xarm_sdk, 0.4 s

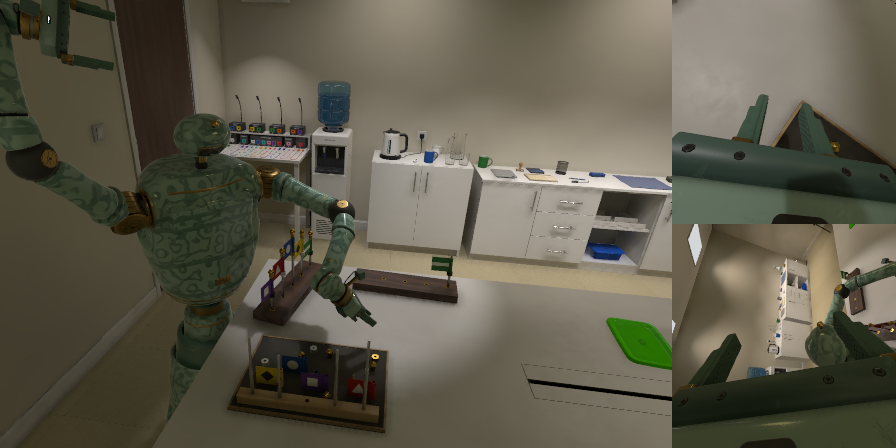R 208 -246 894, 25 95 -21, 46 -31 -84, 110. L 587 268 115, 31 62 -72, 89 -45 0, 37. Base. Camera 1275 -552 901, -66 63 -40, 68 73 3
right.set_servo_cartesian([207.6, -246.1, 894.1, -104.2, -30.5, -7.4])
right.set_gripper_position(850)
left.set_servo_cartesian([587.2, 267.6, 115.4, 179.8, -44.2, 63.6])
left.set_gripper_position(289)
base.move(0.0, 0.0, 0.0)

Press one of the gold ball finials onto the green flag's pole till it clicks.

right.set_servo_cartesian([207.5, -246.1, 894.2, -104.2, -30.5, -7.4])
left.set_servo_cartesian([559.3, 169.2, 97.6, 180.1, -44.7, 68.0])
